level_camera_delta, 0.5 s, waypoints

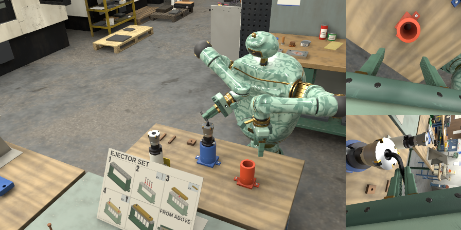R 108 798 1292, -84 50 -23, -48 -87 -14, 7. L 312 836 1083, -1 100 -2, 1 2 100, 74. Base. Camera 1035, -3 52 86, 100 6 0

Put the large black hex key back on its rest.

R512501500500531499493 L500500501500501500500 B500500500
